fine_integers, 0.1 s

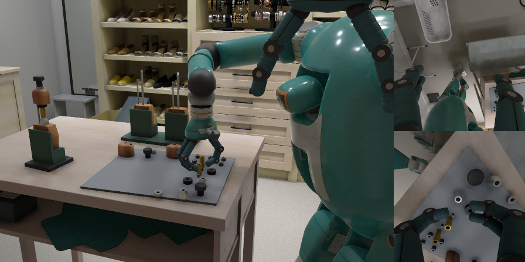R 376 -87 58, 0 0 -100, 90 43 0, 32, tips 0 -26 130, 12 24 131, -12 23 130. L 301 437 381, -1 0 -100, 82 -58 -1, 126, tips 0 75 145, 12 -74 147, -12 -74 147. Base. Camera 485 837 466, -10 -95 -31, -99 10 0
37599,-8679,5778,16811,26532,61,3242,0,-2588,12954,1152,2394,13072,-1151,2335,13029,30067,43700,38066,-27837,-14425,48,12610,0,7514,14544,1151,-7404,14655,-1152,-7405,14655,0,0,0

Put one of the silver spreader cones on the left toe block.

37131,-8183,4826,16390,26787,41,3254,0,-2544,12920,1152,2407,13063,-1151,2379,13045,30062,43696,38068,-27838,-14426,50,12610,0,7514,14544,1152,-7404,14655,-1152,-7405,14655,19,10,-1
